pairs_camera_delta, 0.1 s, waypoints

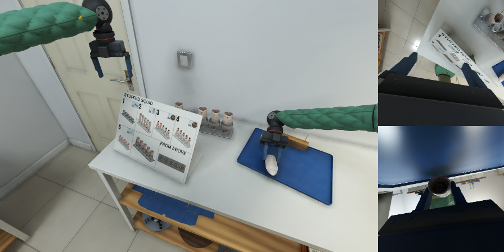R 372 152 752, -30 89 -34, 94 22 -26, 44. L -298 -211 674, 0 77 63, 100 0 0, 110. Base. Camera 638, 0 -77 -63

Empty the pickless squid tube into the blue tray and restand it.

R: position x=+1 y=-5 z=-2 rotation rx=-2.1 ry=-0.3 rz=+0.4 grip=-10 | L: position x=+0 y=+0 z=+0 rotation rx=+0.1 ry=+0.0 rz=+0.0 | base forward=+0 left=+0 turn_left=+0.0
